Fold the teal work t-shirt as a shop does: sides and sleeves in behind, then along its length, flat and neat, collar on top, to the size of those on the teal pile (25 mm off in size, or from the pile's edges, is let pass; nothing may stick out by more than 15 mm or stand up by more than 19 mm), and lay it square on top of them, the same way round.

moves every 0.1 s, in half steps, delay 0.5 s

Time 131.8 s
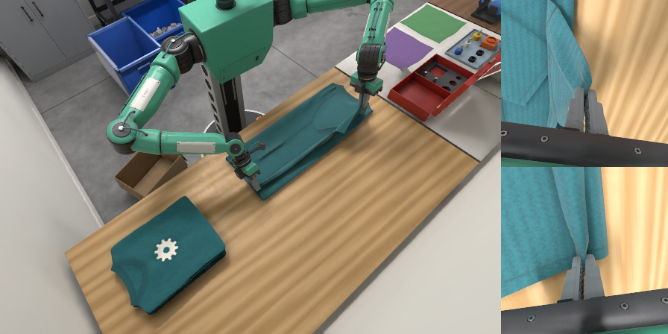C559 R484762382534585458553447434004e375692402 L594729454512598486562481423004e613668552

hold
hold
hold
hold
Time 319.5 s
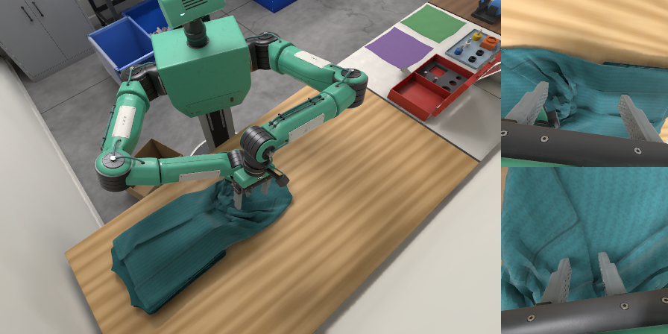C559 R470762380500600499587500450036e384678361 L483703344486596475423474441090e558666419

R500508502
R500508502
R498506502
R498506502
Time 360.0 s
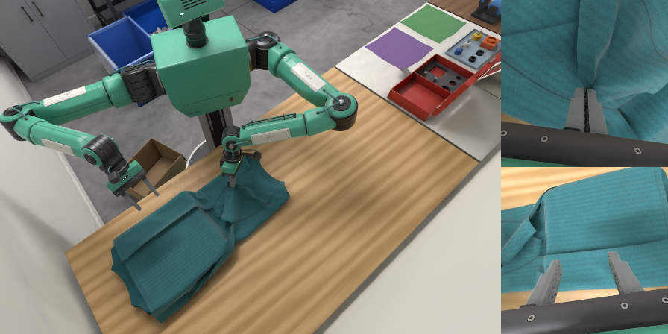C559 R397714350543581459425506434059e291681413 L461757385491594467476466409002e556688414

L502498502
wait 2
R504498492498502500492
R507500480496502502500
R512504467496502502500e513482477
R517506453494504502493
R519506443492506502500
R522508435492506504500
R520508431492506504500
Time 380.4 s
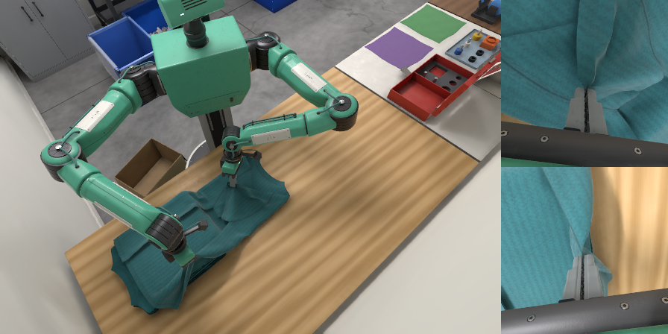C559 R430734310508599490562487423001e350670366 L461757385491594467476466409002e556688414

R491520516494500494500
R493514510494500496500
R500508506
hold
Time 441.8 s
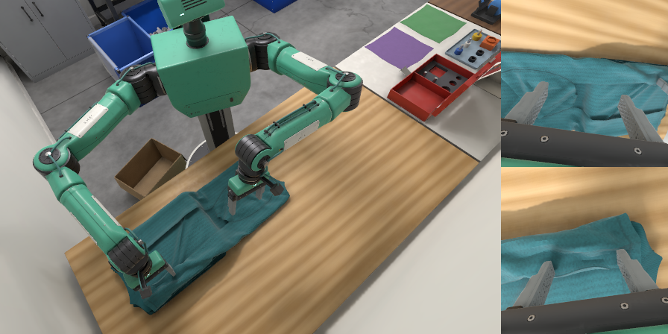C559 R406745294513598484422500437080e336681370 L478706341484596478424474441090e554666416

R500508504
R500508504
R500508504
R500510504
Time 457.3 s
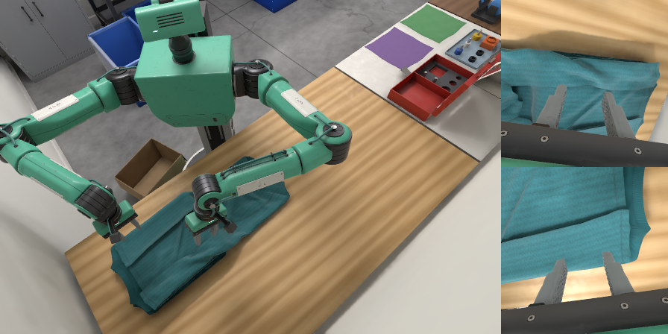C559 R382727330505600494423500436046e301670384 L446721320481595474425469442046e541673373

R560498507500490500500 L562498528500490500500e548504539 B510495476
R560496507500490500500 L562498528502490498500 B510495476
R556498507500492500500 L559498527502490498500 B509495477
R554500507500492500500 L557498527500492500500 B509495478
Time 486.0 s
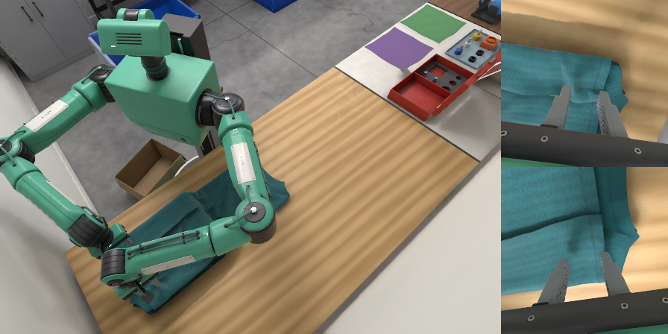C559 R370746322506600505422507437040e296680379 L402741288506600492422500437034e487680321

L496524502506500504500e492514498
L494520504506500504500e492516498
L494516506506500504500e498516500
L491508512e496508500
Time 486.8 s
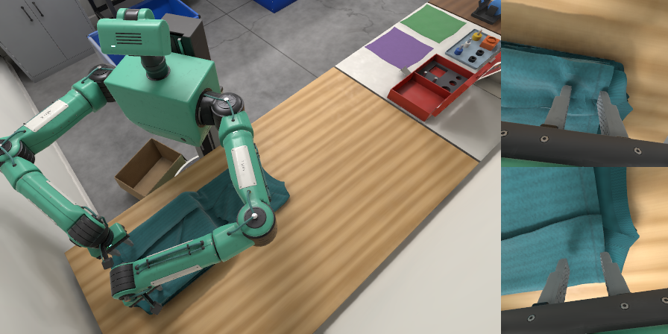C559 R370746322506600505422507437040e296680379 L401751287499600502422500437034e487687321

L480498527
L483498525
L485498521
L491494512
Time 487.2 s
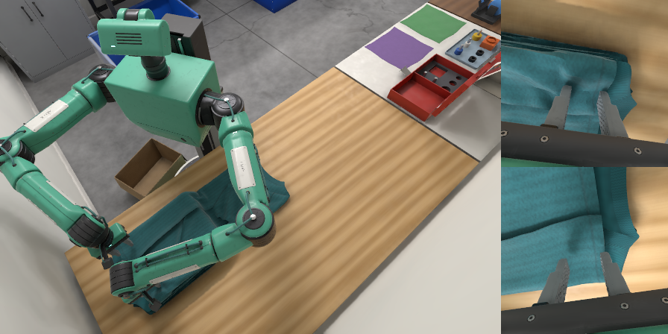C559 R370746322506600505422507437040e296680379 L398752290498600503422500437034e486688321

L498488506500500500506
L500478502
L502470498
L504472496
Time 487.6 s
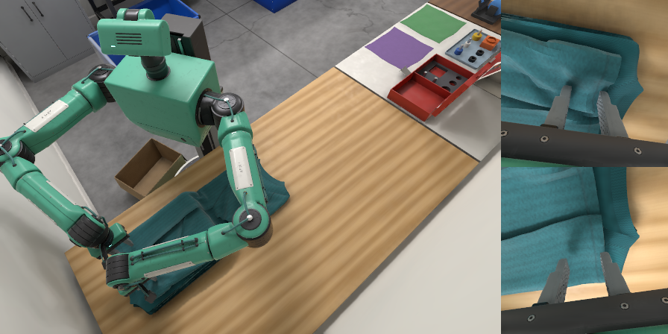C559 R370746322506600505422507437040e296680379 L394752295498600503422500437034e484688320

L504480496
L508486492
L511488489498500498500
L515488485
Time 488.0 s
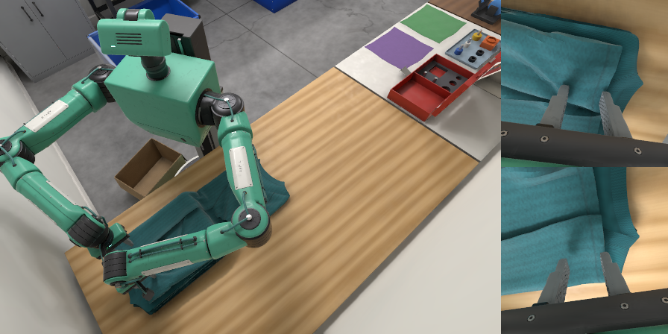C559 R370746322506600505422507437040e296680379 L394749296498600503422500437040e483687320

L515490483496500498500
L517492483
L515494485e500494500
L511496487
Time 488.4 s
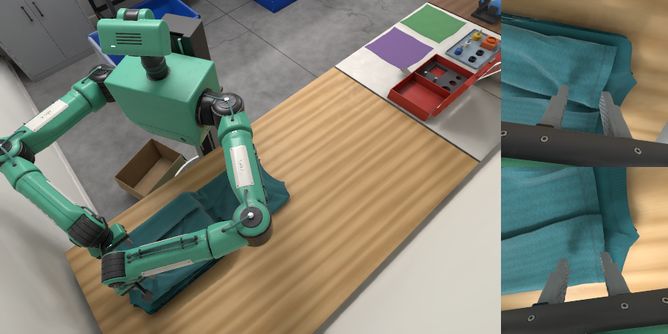C559 R370746322506600505422507437040e296680379 L395746294498600503422500437040e484685321

L509496490
hold
hold
hold
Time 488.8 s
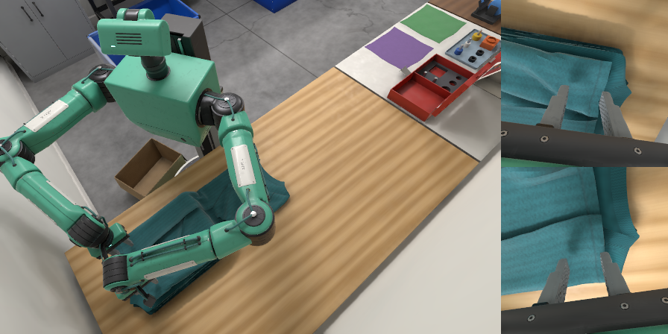C559 R370746322506600505422507437040e296680379 L399744290499600501422500437040e486685321

hold
hold
L498498504
hold
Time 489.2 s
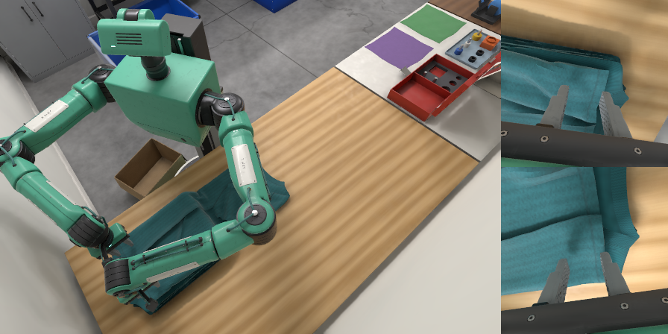C559 R370746322506600505422507437040e296680379 L400744288499600501422500437040e487684321

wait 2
R500500504 L500502504498500500503
R500502504498500502500 L498504506
R500504504496500504500 L496508508
R500506504496500506500 L496510508
R500510504496500506500 L496514508500500498500
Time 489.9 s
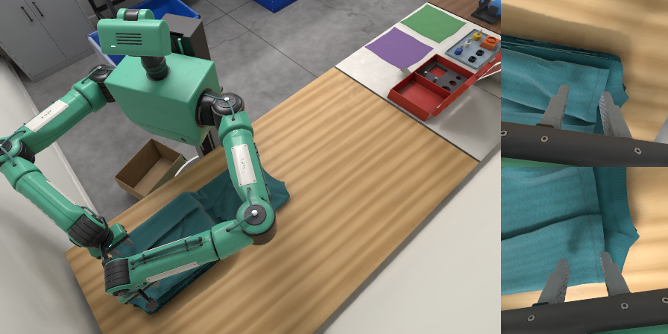C559 R370746322506600505422507437040e296680379 L400744288499600501422500437040e487684321

R500510504496498506500 L496514506
R500510504496498504500 L498516506
R500510504 L500516504498498500500
R500510504 L500516502
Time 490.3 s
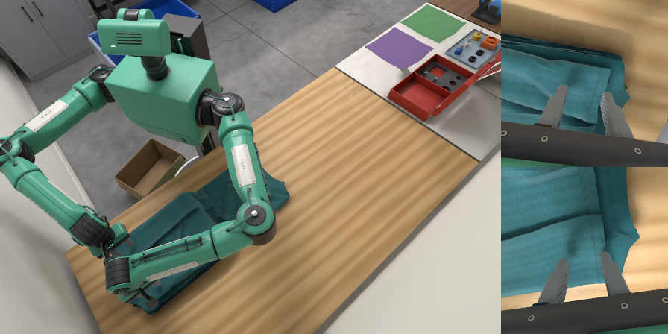C559 R370747322504600503422505437040e296680379 L400746289500600500422500437043e487684321

R500510502 L500514502
R500508502 L498510502
R498504502 L498506502500500500497
L500502504500500500508
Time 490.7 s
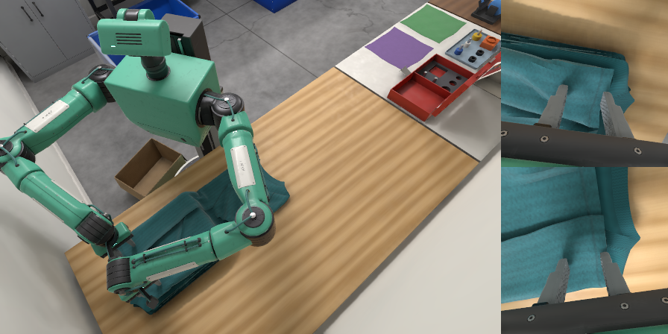C559 R370749323500600500423500437040e297680378 L399749290500600500422500437043e486686321

R500500502
R500500502 L500498502
hold
hold
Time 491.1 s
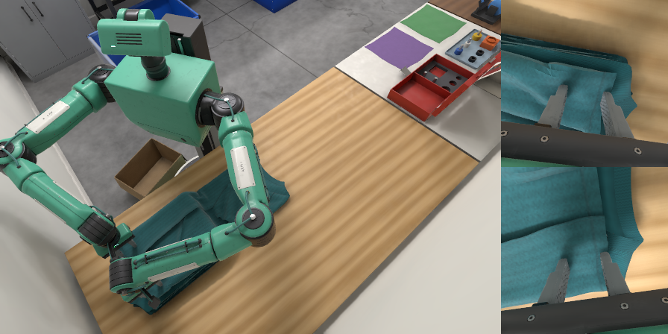C559 R370751323500600500423500437040e297681378 L399752289501600499423500436043e486688321

hold
L500500502
R500502502 L500502502
R500504502 L500504502
L500506502
hold
R500504502
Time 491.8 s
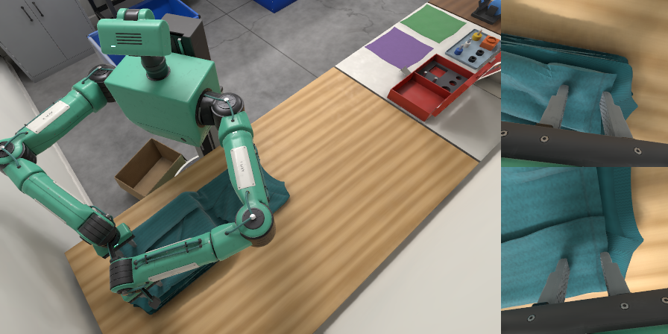C559 R370752323500600500423500437040e297681378 L399753289500600499423500436041e486688321

L500506502
R500504502
R500506502
hold
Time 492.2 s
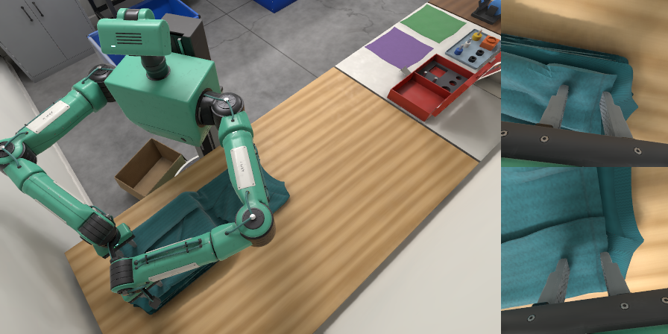C559 R370752323500600500423500437040e297681378 L399753289500600499423500436041e486688321

R500504502500500500496 L500506502500500500495
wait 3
R500504502500500500496 L500506502500500500496
hold
hold
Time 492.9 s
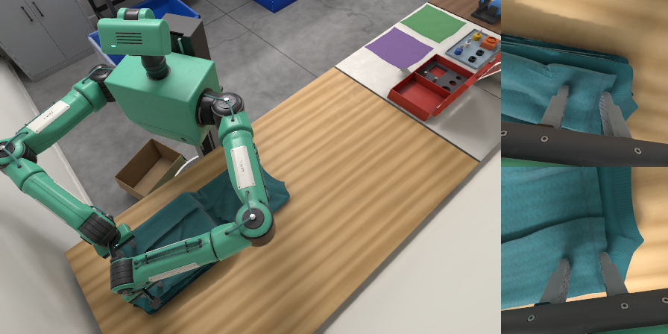C559 R370752323500600500423500437037e297681378 L399753289500600499423500436037e486688321

hold
R500506502500500500495 L500506504500500500495
hold
R500504504
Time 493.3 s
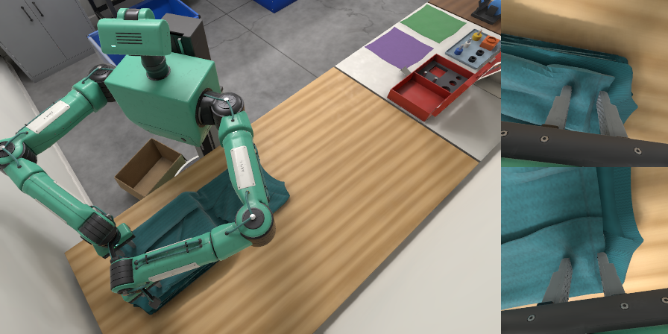C559 R370752323500600499423500437033e297681378 L399753289500600499423500436033e486688321

hold
R498506502502500500496 L500506502500500498496
hold
R500504502
hold
R500506502500500500495 L500506502502500500495
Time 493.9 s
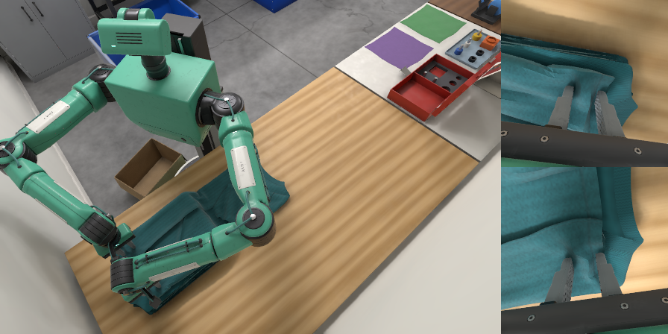C559 R370752323500600499423499437029e297681378 L399753289500600499423499436029e486688321

hold
hold
hold
R498504504500500500496 L502506504500500500496
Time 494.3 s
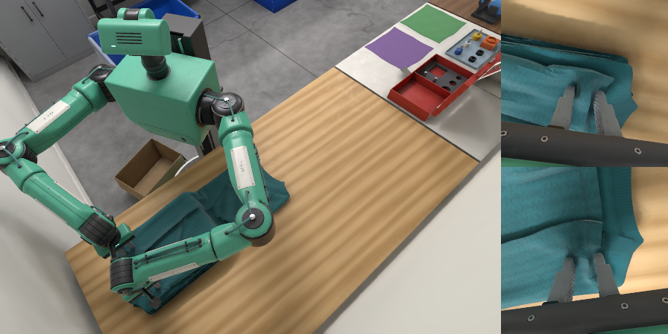C559 R370752323500600500423500437025e297681378 L399753289500600499423500436025e486688321

hold
hold
R500506502
R500506502500500500495 L500506502500500498495
hold
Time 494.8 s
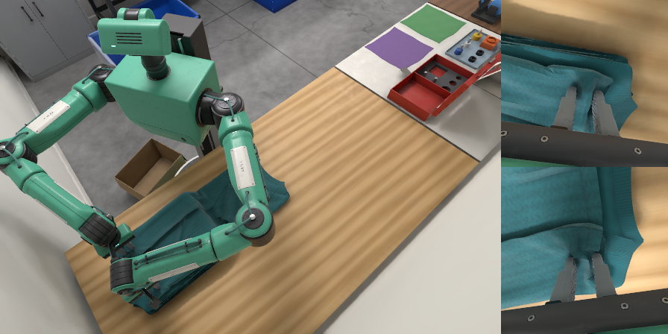C559 R370752323500600500423500437021e297681378 L399753289500600500423500436021e486688321

R498504502
hold
R498506502500500500494 L500506502500500500493
R498506502500500500494 L500506502500500500493
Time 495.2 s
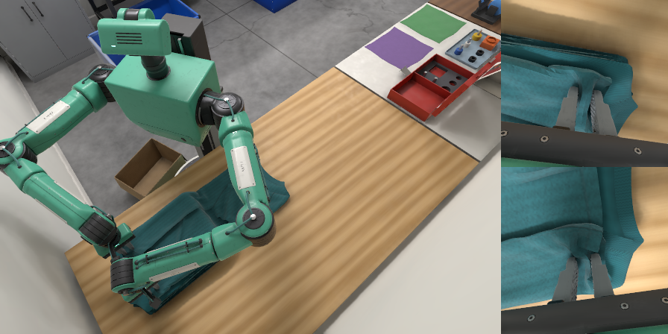C559 R370752323500600500423499437013e297681378 L399753289500600499423499436013e486689321

hold
hold
hold
hold
hold
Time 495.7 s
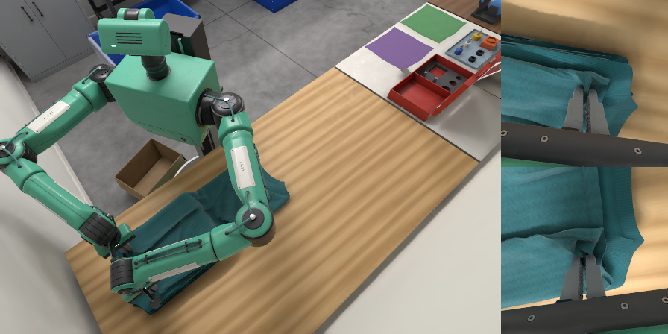C559 R370752323500600499423499437005e297681378 L399753289500600499423499436005e486688321

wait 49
R498502502 L502502502
R498498502502502500500 L502496502502502498500
R500490504502502500495 L502490502
R502482504 L502480500
R502474506 L506472500
R504472508 L508468500
R504470508500500498500 L510470503
R506470508 L512472503
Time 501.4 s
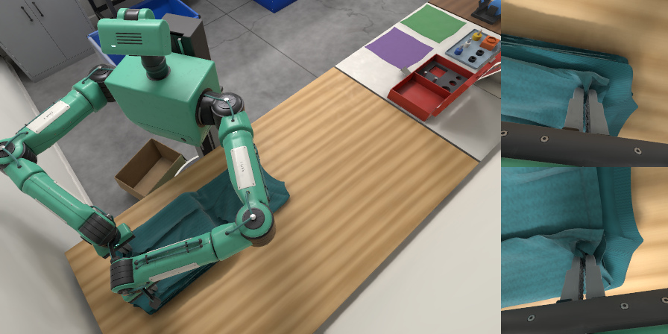C559 R370752323500600500422500437004e297681378 L399753289500600500422500437004e486688321

R505474510 L512474503
R507480512 L512476505
R505484510 L510482505
R504488508 L506488504
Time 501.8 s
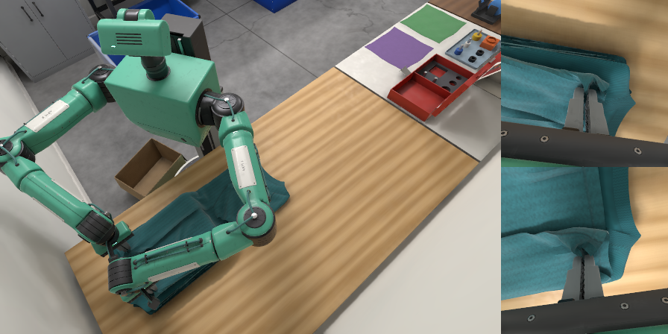C559 R371747323500600500422500437002e297679378 L400748289501600500422501437004e487686321

R502492504 L504494502
hold
L500498502
hold
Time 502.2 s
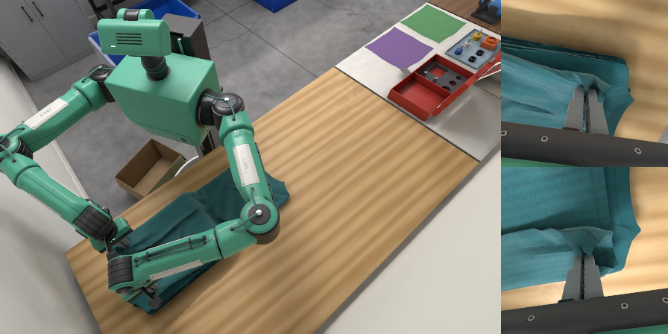C559 R372742325500600500422501437002e297676379 L403743289501600500422500437004e490684322

hold
hold
R498504502 L498502502
R496508500 L496508500
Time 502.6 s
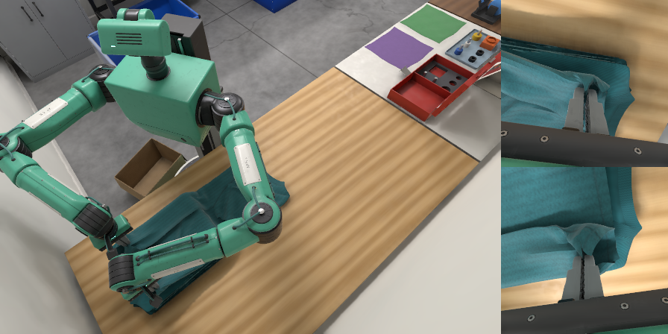C559 R373740326500600501422501437002e297675379 L404741289501600500422501437004e491684322

R494514498 L494514498
R492518496 L492516496
R492524496498500502500 L490520493
R492526496 L490524495500500502500e482506495
R494524496 L490524497e488506497
R494520496e500514498 L492520498e486512497
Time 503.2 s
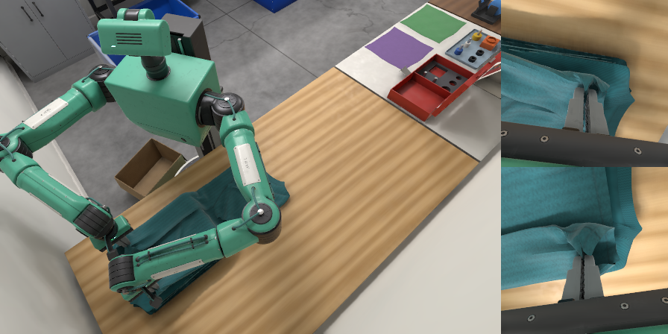C559 R372742325500600501422501437002e297676379 L404743289501600500422501437004e490684322

R496514496e504510496 L494516498
R498510498e502506498 L496510500
hold
R498500502
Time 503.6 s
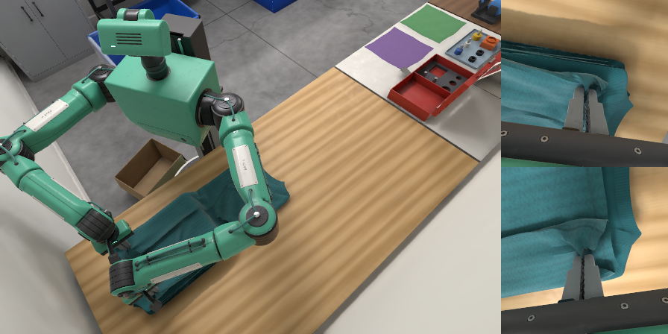C559 R371747324500600500422500437002e297678379 L402748287500600500422500437004e488686321

L500500502
hold
hold
hold
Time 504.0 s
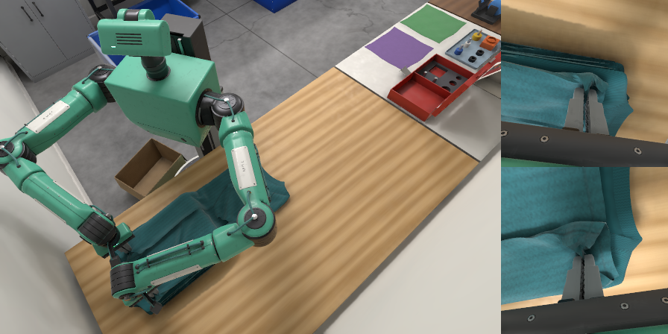C559 R370750323500600500422500437002e297680378 L401751287500600500422500437004e487688321

hold
R498500502
hold
hold
hold
hold
R500498502500500500512
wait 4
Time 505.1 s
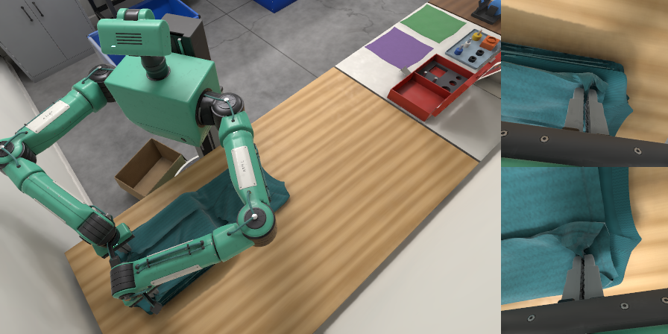C559 R370751322500600500422500437002e297680378 L401751287500600500422500437004e487688321

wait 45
R498500502500500500514
hold
hold
hold
hold
hold
